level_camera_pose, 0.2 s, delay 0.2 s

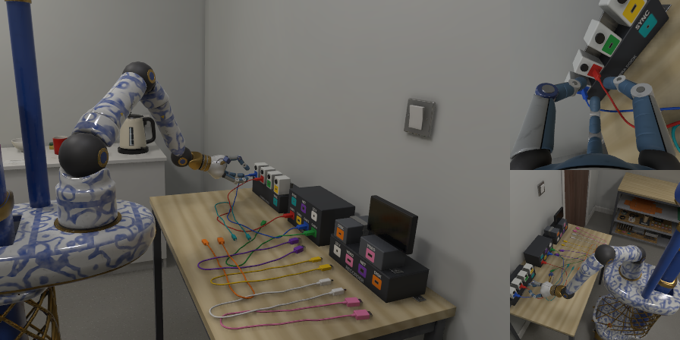R -25 436 1487, 88 32 36, -30 95 -12, 30, tips 0 -23 147, 20 11 146, -20 12 146. Base. Camera 547, 1 27 96, 100 -4 0
R494609622588532536470595488030t500500500i500500500m500500500 B500500500

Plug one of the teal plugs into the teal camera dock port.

R495604607591541502459591500030i500501500
